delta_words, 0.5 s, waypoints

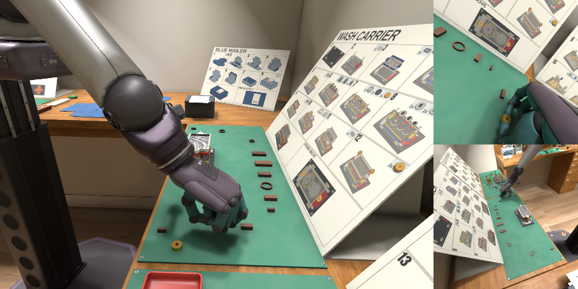R 5 291 325, 0 100 0, 99 0 -16, 4, tips 17 33 106, 18 60 107, 7 44 65, -10 41 58, -21 40 52. Base. Camera 1186, 1 39 92, 100 -3 0

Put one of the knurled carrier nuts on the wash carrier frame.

R left 1 up 18 away 13 close 3t500502499i500497499m500501500r499502499l500500500 B500500500
